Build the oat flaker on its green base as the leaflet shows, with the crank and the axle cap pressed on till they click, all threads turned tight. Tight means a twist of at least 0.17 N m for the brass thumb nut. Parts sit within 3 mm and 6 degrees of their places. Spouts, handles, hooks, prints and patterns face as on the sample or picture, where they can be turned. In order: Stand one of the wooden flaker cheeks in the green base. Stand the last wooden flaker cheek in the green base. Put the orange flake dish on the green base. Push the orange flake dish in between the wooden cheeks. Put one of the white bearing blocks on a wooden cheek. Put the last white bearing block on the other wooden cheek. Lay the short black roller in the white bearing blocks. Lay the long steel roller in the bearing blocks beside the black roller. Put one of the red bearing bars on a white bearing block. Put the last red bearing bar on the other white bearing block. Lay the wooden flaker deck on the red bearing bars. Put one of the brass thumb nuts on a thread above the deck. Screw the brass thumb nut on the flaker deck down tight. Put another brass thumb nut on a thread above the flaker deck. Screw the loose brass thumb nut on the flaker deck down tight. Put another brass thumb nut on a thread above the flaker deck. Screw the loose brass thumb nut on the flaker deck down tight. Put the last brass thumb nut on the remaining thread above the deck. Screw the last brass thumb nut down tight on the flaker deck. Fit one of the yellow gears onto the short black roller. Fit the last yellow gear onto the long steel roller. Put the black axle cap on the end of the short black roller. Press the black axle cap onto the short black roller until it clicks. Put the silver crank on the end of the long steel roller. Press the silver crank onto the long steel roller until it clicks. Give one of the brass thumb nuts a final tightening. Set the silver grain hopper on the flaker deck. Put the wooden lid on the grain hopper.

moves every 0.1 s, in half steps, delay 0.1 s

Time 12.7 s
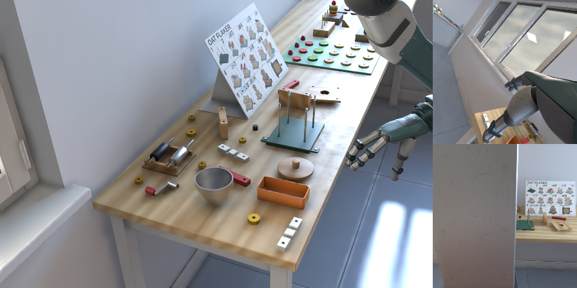C533 R576658456456588484414453478096t515488623i521606624m504606625e562562457

hold
Rm500498500
Ri498500500m500481499
Ri496500500m500456485
Ri495500500m501445462
Rm502459456
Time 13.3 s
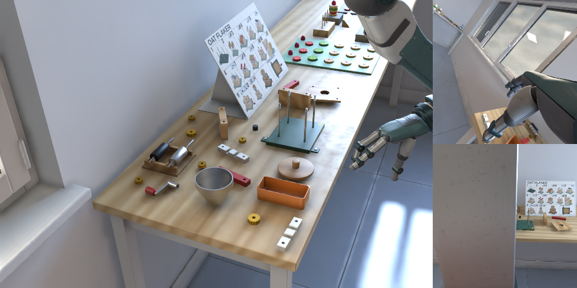C533 R576658456456588484414454478086t515488623i518605624m504572617e562562457

Ri498500500m502482469
Rm501496487
Rm500499494
Rt500501500i499499500m500500495
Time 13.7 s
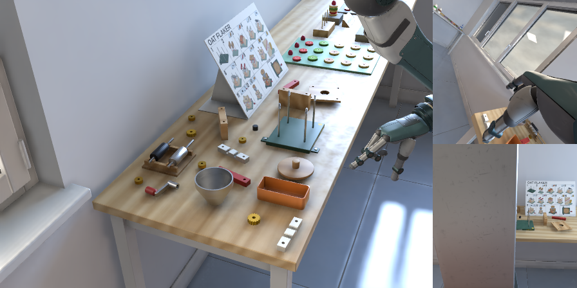C533 R576658456456588484414454478072t515488623i516605624m506544578e562562457

R489496511503504499500t500511501i499489501
R470490529504512500500t500514501
R454482552509520499500t500515501i500486501
R445478574512526497500t500513500i501487500
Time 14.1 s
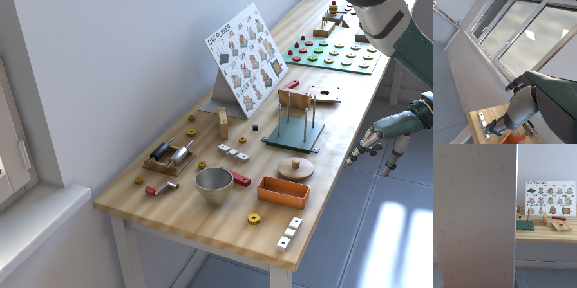C533 R572656461456589488413454482055t515499624i515595625m506544574e561559460

R445476590512528497500t500513500i501487500
R450476598512530497500t500513500i500488500
R458478604510530496500t500512500i500489500
R466478607510530496500t500504500i500495500
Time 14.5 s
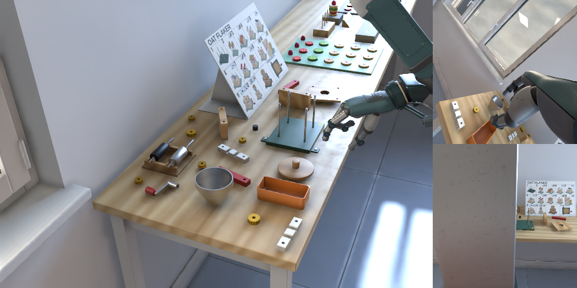C533 R561651480458590505409458497031t515515624i515578625m506544574e558545481

R475478611511530494500t501517497i502482497m500500498
R483480612509528493500t500502500i500498500m500500501
R491480613509528493500t500508499i500491499m500500499
R497480614509528493500t499495501i498506501m500500501
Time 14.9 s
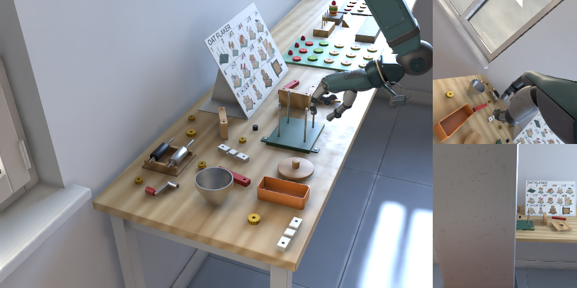C533 R556647504465591520409462514015t516525624i516568625m506543574e562532502

R506478613508526492500i499505501
R511478613508526492500
R518480612508524492500
R524480612507524490500
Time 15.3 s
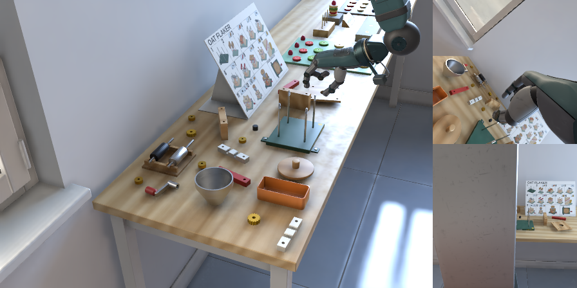C533 R558643529475592531411465530021t515522624i515572626m506543574e572521520

R529478612507524490500
R534476610507522490500
R539476608505520489500
R542474607505520487500
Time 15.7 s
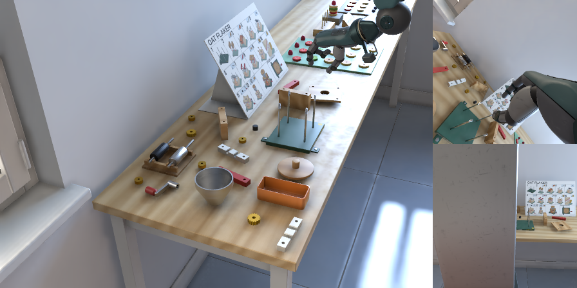C533 R564638552487592538415470543021t515522624i515573626m506543574e585511532

R545474604505518487500
R547472605505516487500
R550472603504514486500
R550470602502514486500
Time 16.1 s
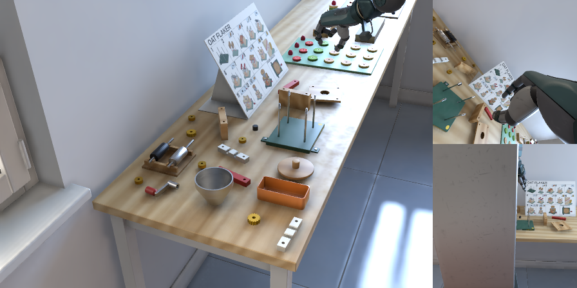C533 R574632575501591542418477553021t515522624i515573626m506543574e599503538

R555468595503512484500
R564464590503510482500
R565462588501508481500
R560460590500506480500
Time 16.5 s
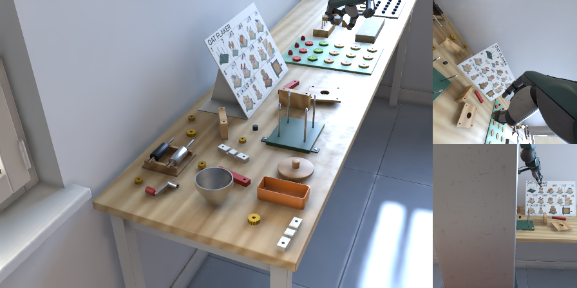C533 R587625595516589542420486559021t515522624i515573626m506543574e611496540

R551460595500502480500
R541464598499500482500
R531470585499500487500
R519480562499500491500
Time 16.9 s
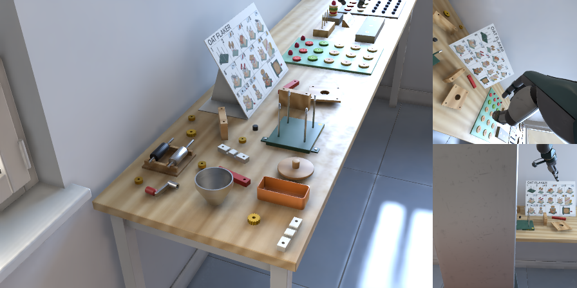C533 R597617614528587541420497560021t515522624i515573626m506543574e620492541

R510488537500500494500
hold
hold
hold
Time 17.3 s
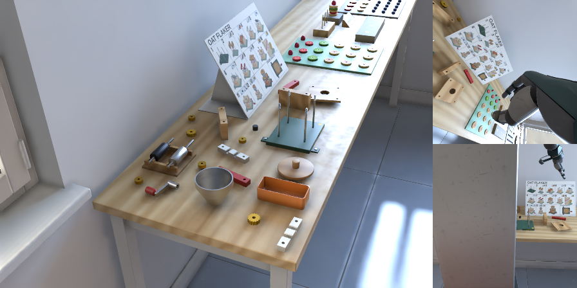C533 R599615621531586541420500560021t515522624i515573626m506543574e622492542

R500502500
R500510500e500510500
R500520500500500500500e500522500
R500530500e501532498
R500538500e500540500
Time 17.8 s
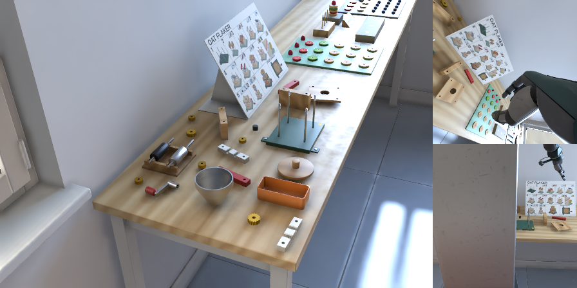C533 R599618621531586541420500560021t515522624i515573626m506543574e622495542

R500548500e498546504
R500552500e498548506
R500548500e498546504
R500542500e500542500
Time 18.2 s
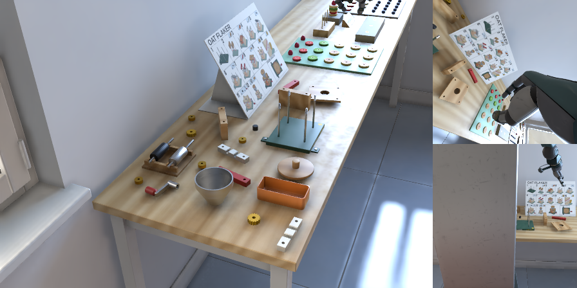C533 R599628621531586541420500560021t515522624i515573626m506543574e622504543

R501540498e500542500
R500540500e500542500
R500542500e500542500
R498542499e500542500
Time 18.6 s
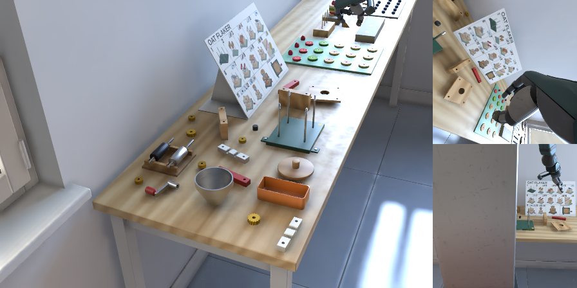C533 R599637621531586541420500560021t515522624i515573626m506543574e622513543

R498542499e500542500
R500542500e500542500
R500540500e500540500
R500538500e501538498
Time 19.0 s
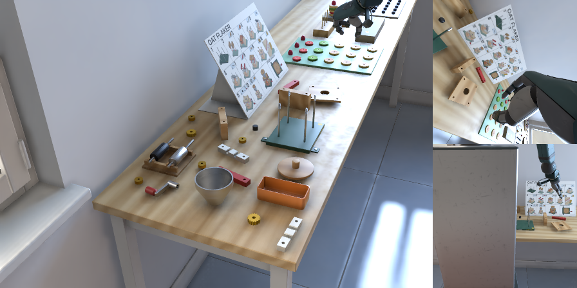C533 R599646621531586541420500560021t515522624i515573626m506543574e622522543

R500538500e501540498
R501542498e500542500
R500542500e500542500
R500542500e500542500
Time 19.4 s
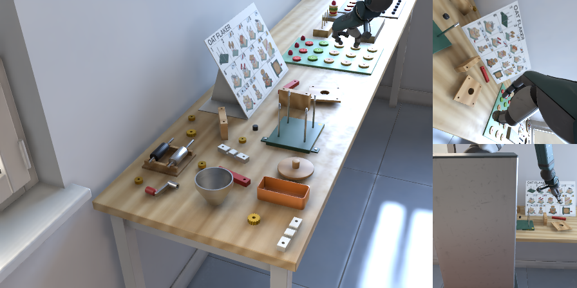C533 R599655621531586541420500560021t515522624i515573626m506543574e622531543

R500540500e500542500
R500542500e500542500
R500542500e500542500
R500540500e501540498
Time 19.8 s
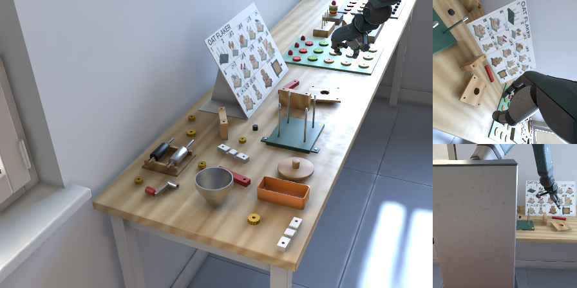C533 R599664621531586541420500560021t515522624i515573626m506543574e622540543

R500530500e502534494
R500520500e502524494
R500510500e502512496
hold
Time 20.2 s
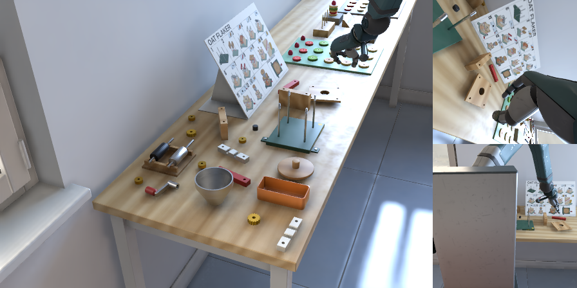C533 R599671621531586541420500560021t515522624i515573626m506543574e622548542

hold
hold
B500500502
B500500507
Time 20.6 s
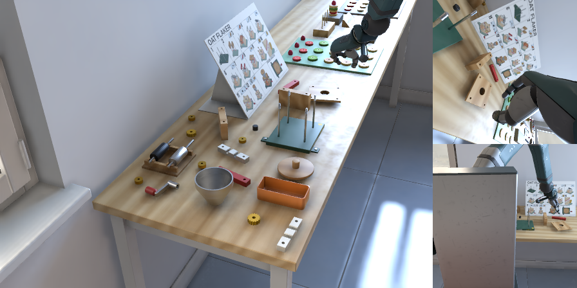C533 R599671621531586541420500560021t515522624i515573626m506543574e622548542

B500500514
B500500520
R499500497 B500500526
B500500532
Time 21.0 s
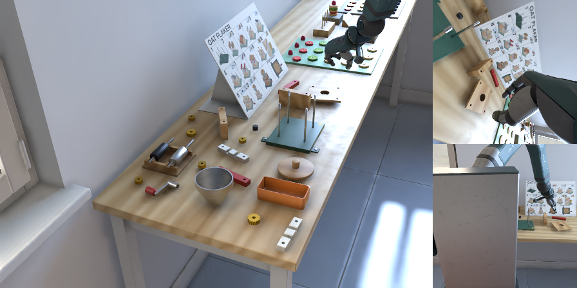C533 R592671618529586542417500556021t515522624i515573626m506543574e620548541

B500500538
B500500544
B500500549
R498500499 B500500554
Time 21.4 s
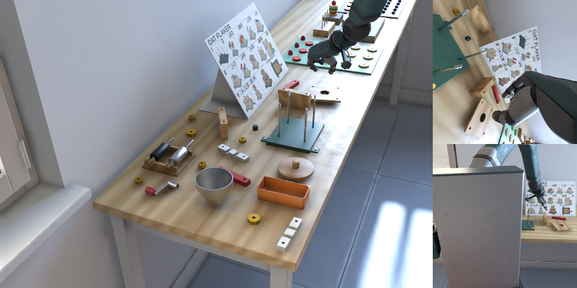C533 R576671609524586545411500546021t515522624i515573626m506543574e613548536

B500500559
B500500563
B500500568
B500500571
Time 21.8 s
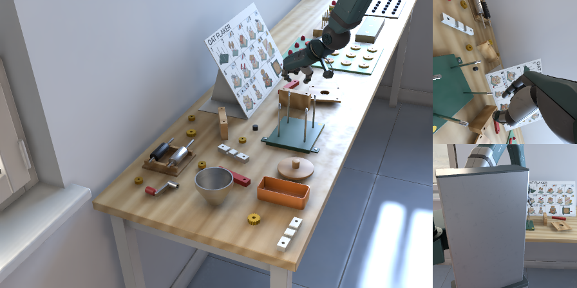C533 R553671592515586549404500529021t515522624i515573626m506543574e603548528

B500500575
B500500578
B500500580
B500500582
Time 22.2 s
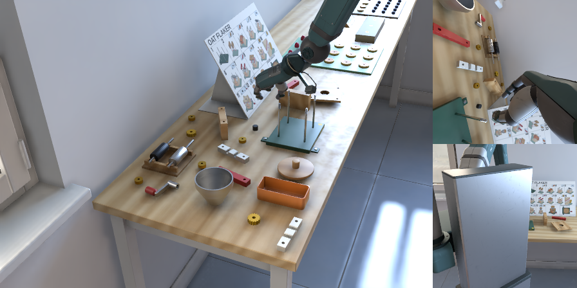C533 R529671565504586551400500507021t515522624i515573626m506543574e593548514

B500500584
R499500497 B500500585
B500500586
B500500586
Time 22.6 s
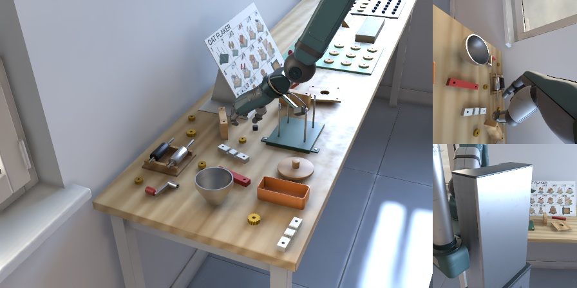C533 R511671530491586550402500481021t515522624i515573626m506543574e585548497

B500500585
B500500585
B500500584
B500500582
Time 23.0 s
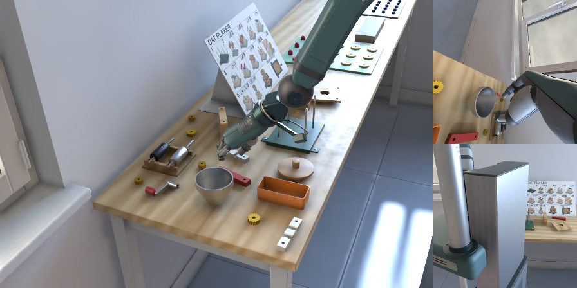C533 R502671491478586546410500457021t515522624i515573626m506543574e582548478

R500500500 B500500580
B500500577
B500500574
B500500571
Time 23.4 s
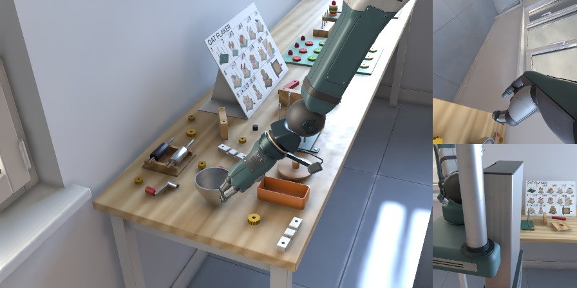C533 R503671454468586540423500437021t515522624i515573626m506543574e584548460

B500500567
R500500500 B500500562
B500500558
B500500553
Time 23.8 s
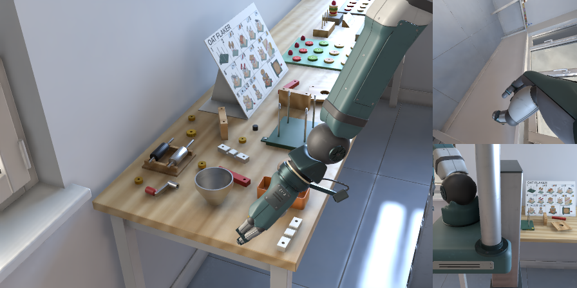C533 R510671424461586533436500423021t515522624i515573626m506543574e589548445

R500500500 B500500548
B500500543
B500500537
R500500500 B500500531
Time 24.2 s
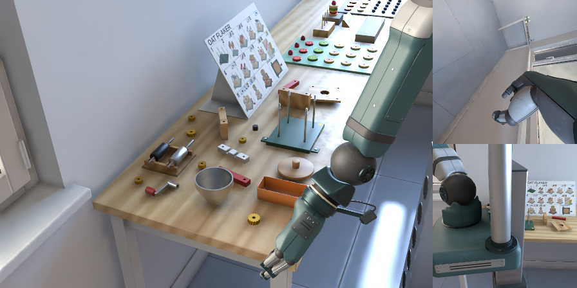C533 R519671404456586527448500415021t515522624i515573626m506543574e594548436

B500500524
B500500518
R500500500 B500500512
R499500502 B500500506
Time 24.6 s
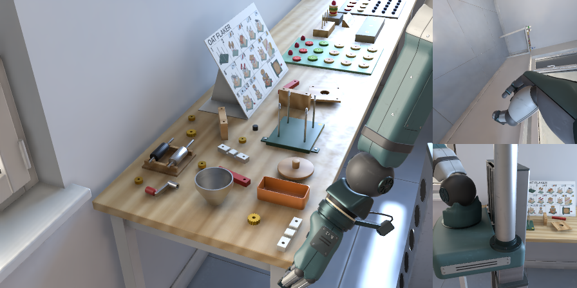C533 R524671395455586524454500411021t515522624i515573626m506543574e597548431

B498500501
B494500499
B489500498
B483500498
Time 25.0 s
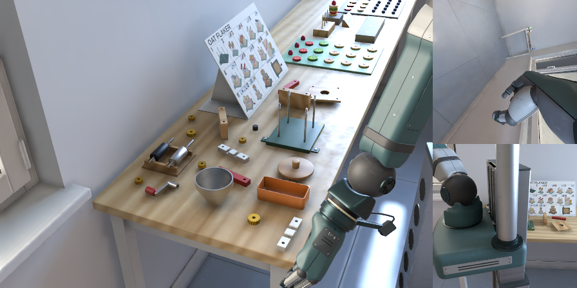C533 R524671396454586524454500411021t515522624i515573626m506543574e598548432

B478500497
B473500497
B468500496
B462500495
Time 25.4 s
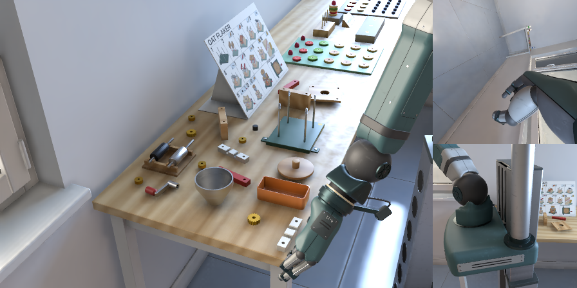C533 R525671407455586524454500411021t515522624i515573626m506543574e599548441

B458500495
B454500494
B449500494
B445500493
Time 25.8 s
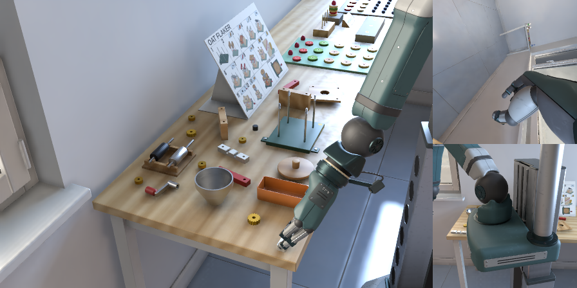C533 R528671427455586525452500412021t515522624i515573626m506543574e602548459

B442501493
B439501492
B436500494
B433500495
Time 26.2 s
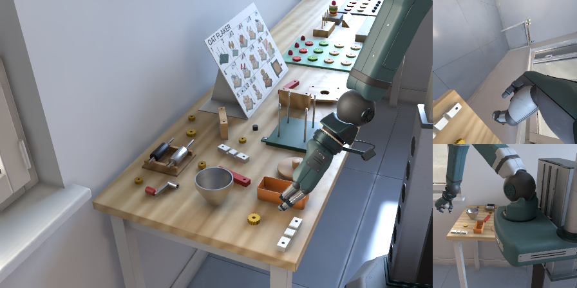C533 R531671455456586526450500413021t515522624i515573626m506543574e606548485

B431501492
B429501491
B427501493
B426501493
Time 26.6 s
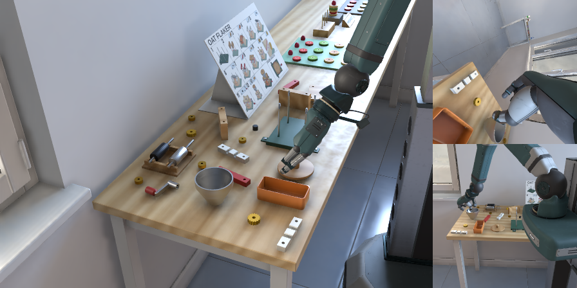C533 R536671488456586527448500414021t515522624i515573626m506543574e611548515

B425501492
B425501492
B426501492
B426500493
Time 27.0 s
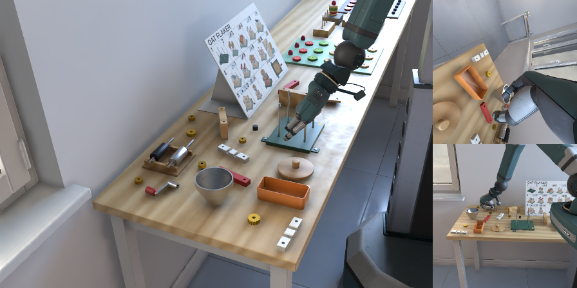C533 R543671528457586528446500416021t515522624i515573626m506543574e620548556

B426500493
B427501491
B429501490
B431500493
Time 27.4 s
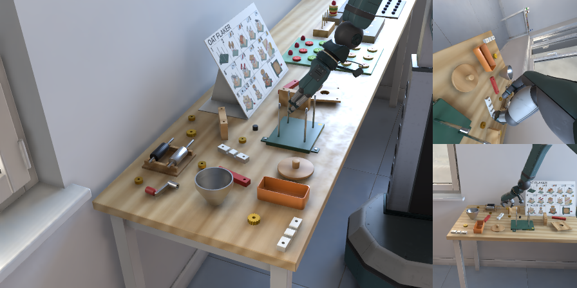C533 R549671558458586529444500417021t515522624i515573626m506543574e626548581

B434500494
B436500492
B439500492
B443500493
